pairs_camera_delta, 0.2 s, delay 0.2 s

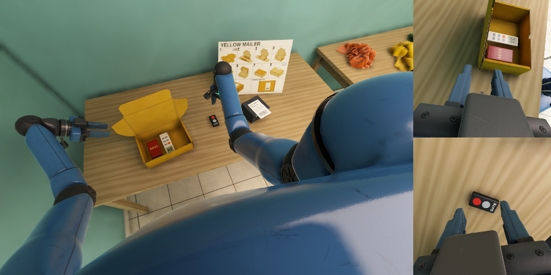R 67 -176 904, 0 47 88, 79 54 -29, 58. L -443 -31 734, 67 3 74, 46 77 -44, 35. Base. Camera 831, 0 -48 -88

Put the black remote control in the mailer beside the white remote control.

R: position x=-5 y=+21 z=+4 rotation rx=+5.4 ry=-9.3 rz=-18.8 grip=+14 | L: position x=+0 y=+0 z=+0 | base forward=+0 left=+0 turn_left=+0.0
